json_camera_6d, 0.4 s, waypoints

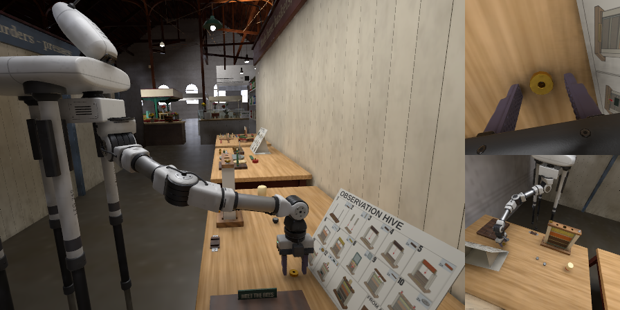R 208 386 801, 3 98 19, 100 -4 3, 55. Base. Camera 560, -3 -98 -19
{"arm": {"position": [0.208, 0.386, 0.801], "rotation": [-0.041, -0.184, 0.982, 0.999, -0.040, 0.034], "gripper": 0.055}, "base": [0.000, 0.000, 0.000]}

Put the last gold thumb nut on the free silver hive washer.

{"arm": {"position": [0.208, 0.395, 0.803], "rotation": [-0.042, -0.184, 0.982, 0.999, -0.040, 0.035], "gripper": 0.055}, "base": [0.000, 0.000, 0.000]}
